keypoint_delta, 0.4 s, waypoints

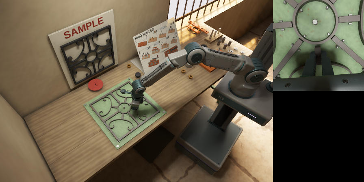R -10 1100 718, -12 99 1, 11 0 99, 11. Base. Camera 1134, 0 79 61, 100 0 0

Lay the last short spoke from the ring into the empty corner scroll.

R485507501528502509526502488 B500500500
